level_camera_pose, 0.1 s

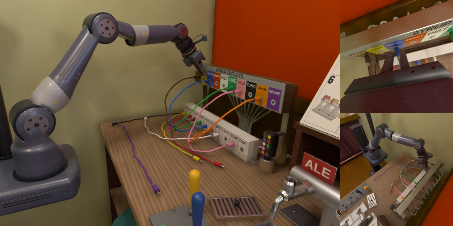R 158 186 1121, 56 79 25, 40 0 -92, 19. Base. Camera 1335, 0 32 95, 100 0 0
R539547530556579525540500408019 B500500500

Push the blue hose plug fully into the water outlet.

R540550531556579524540500408019
